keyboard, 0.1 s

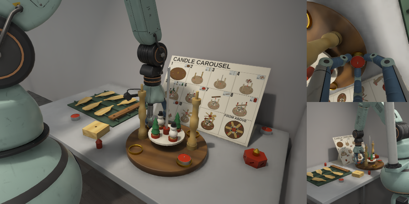R 1 356 628, 1 100 -1, 17 1 98, 34, tips 0 -25 146, 21 12 147, -22 12 146. Base. Camera 399, 0 40 92, 100 -1 0

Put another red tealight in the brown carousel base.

> z8 thumb 0 -3 0 index 2 2 0 middle -2 1 0
